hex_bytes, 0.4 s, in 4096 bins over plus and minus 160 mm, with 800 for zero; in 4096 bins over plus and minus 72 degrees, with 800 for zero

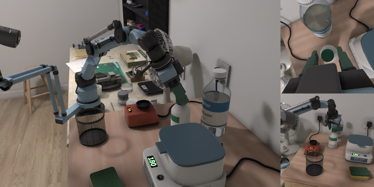R 124 367 705, 49 87 1, 1 0 -100, 56. Camera 519, -2 45 89, 100 3 0

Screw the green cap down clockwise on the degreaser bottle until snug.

7FA80480781B8027D5D0D
